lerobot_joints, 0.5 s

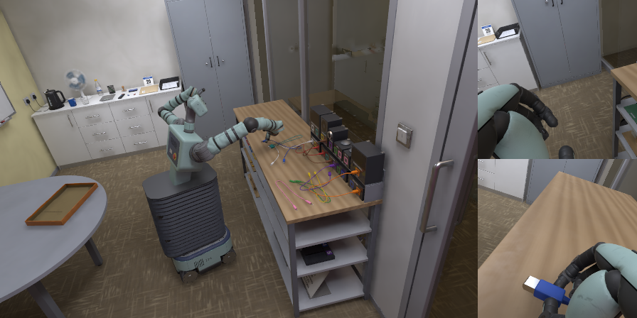R joints 130 46 -133 68 -153 -62 -38, 629 -77 40, -40 23 -89, 51 86 0, 4, tips 15 27 91, 15 50 92, 6 37 55. L joints 141 129 -84 131 -156 132 -114, 423 482 242, 52 -5 -85, -10 -100 0, 15, tips 14 -20 91, 14 -59 92, 6 -36 62. Torso joints 95. Base. Camera -305 -1760 1013, 34 80 -49, 88 -45 -13
{"right_j1.pos": 130.3, "right_j2.pos": 45.6, "right_j3.pos": -133.4, "right_j4.pos": 67.8, "right_j5.pos": -153.0, "right_j6.pos": -62.1, "right_j7.pos": -38.5, "right_grip.pos": 4, "right_thumb_x.pos": 15.1, "right_thumb_y.pos": 27.1, "right_thumb_z.pos": 90.7, "right_index_x.pos": 15.2, "right_index_y.pos": 50.0, "right_index_z.pos": 92.1, "right_middle_x.pos": 5.7, "right_middle_y.pos": 36.6, "right_middle_z.pos": 55.0, "left_j1.pos": 141.0, "left_j2.pos": 129.1, "left_j3.pos": -84.4, "left_j4.pos": 130.9, "left_j5.pos": -155.5, "left_j6.pos": 131.5, "left_j7.pos": -113.5, "left_grip.pos": 19, "left_thumb_x.pos": 14.0, "left_thumb_y.pos": -20.0, "left_thumb_z.pos": 90.6, "left_index_x.pos": 14.0, "left_index_y.pos": -58.9, "left_index_z.pos": 91.7, "left_middle_x.pos": 5.6, "left_middle_y.pos": -36.1, "left_middle_z.pos": 62.3, "t1.pos": 94.6, "forward.pos": 0.0, "left.pos": 0.0, "turn_left.pos": 0.0}

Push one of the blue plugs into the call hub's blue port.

{"right_j1.pos": 131.1, "right_j2.pos": 45.8, "right_j3.pos": -133.5, "right_j4.pos": 66.7, "right_j5.pos": -152.7, "right_j6.pos": -64.1, "right_j7.pos": -36.8, "right_grip.pos": 0, "right_thumb_x.pos": 16.0, "right_thumb_y.pos": 42.4, "right_thumb_z.pos": 81.8, "right_index_x.pos": 18.5, "right_index_y.pos": 34.1, "right_index_z.pos": 81.2, "right_middle_x.pos": 5.7, "right_middle_y.pos": 37.6, "right_middle_z.pos": 53.0, "left_j1.pos": 141.0, "left_j2.pos": 129.1, "left_j3.pos": -84.4, "left_j4.pos": 130.9, "left_j5.pos": -155.5, "left_j6.pos": 131.5, "left_j7.pos": -113.6, "left_grip.pos": 19, "left_thumb_x.pos": 14.1, "left_thumb_y.pos": -19.9, "left_thumb_z.pos": 90.6, "left_index_x.pos": 14.2, "left_index_y.pos": -58.9, "left_index_z.pos": 91.7, "left_middle_x.pos": 5.6, "left_middle_y.pos": -36.2, "left_middle_z.pos": 61.7, "t1.pos": 94.6, "forward.pos": 0.1, "left.pos": 0.0, "turn_left.pos": 0.0}
